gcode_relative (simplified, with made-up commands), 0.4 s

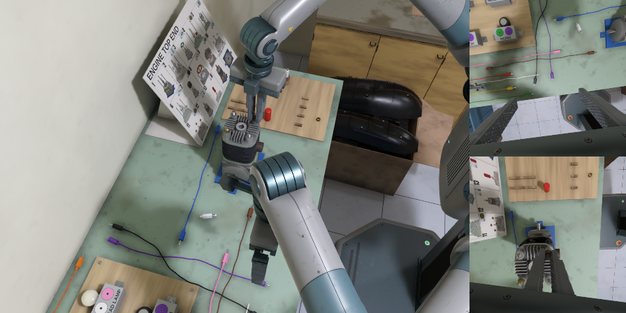R 628 -3 1043, 0 0 -100, -98 18 0, 12. L 505 375 1101, 0 0 -100, 1 -100 0, 128. Base. Camera 466 737 1924, 16 -55 -82, -96 -29 0

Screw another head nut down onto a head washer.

T1 G91 G1 X0.4 Y-0.1 Z0.3 A0.0 B-0.1 C43.9 S26.9
